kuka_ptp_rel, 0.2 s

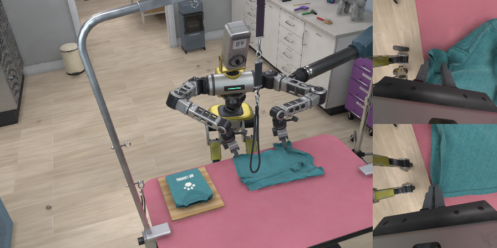R joints 108 26 -117 93 -61 58 -45, 457 -42 920, -4 31 -95, 99 16 1, 3. L joints 89 47 -88 112 -97 103 150, 410 224 924, 2 24 -97, 100 -7 0, 29. Torso joints 373. Base. Camera 1963 -279 2189, -82 -1 -57, 5 100 -8

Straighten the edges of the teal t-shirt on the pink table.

R: GRIP(4.7)
L: PTP_REL {A1 0.10, A2 -0.01, A3 0.06, A4 0.00, A5 0.03, A6 0.05, A7 -0.25}
